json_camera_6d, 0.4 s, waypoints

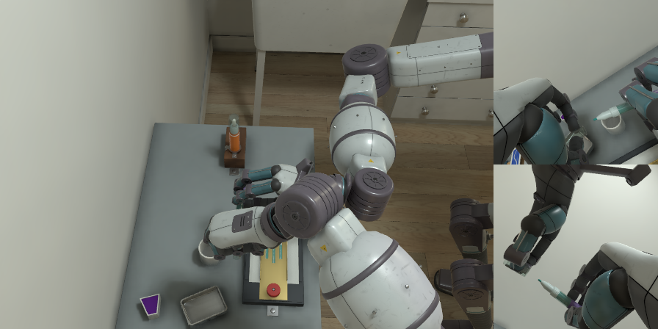R -5 69 1055, -86 25 45, -50 -54 -67, 9, tips 22 40 153, 30 71 154, 7 68 154. L -20 169 991, 0 58 81, 100 4 -2, 0, tips 28 -42 133, 31 -70 135, 9 -56 78. Base. Camera 1054, 0 -59 -81
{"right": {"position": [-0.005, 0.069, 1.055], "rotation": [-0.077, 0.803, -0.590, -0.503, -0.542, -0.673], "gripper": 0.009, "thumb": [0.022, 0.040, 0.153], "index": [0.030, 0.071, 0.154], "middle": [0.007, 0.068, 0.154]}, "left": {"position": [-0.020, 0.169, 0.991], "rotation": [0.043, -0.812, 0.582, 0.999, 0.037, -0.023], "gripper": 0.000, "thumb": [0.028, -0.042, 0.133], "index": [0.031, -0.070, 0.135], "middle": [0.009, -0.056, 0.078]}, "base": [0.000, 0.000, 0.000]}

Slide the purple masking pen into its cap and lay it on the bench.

{"right": {"position": [-0.007, 0.071, 1.051], "rotation": [-0.032, 0.817, -0.575, -0.505, -0.510, -0.697], "gripper": 0.000, "thumb": [0.026, 0.066, 0.144], "index": [0.029, 0.056, 0.148], "middle": [0.006, 0.057, 0.148]}, "left": {"position": [-0.020, 0.169, 0.991], "rotation": [0.044, -0.812, 0.582, 0.999, 0.037, -0.024], "gripper": 0.000, "thumb": [0.031, -0.063, 0.120], "index": [0.031, -0.055, 0.127], "middle": [0.009, -0.056, 0.078]}, "base": [0.000, 0.000, 0.000]}
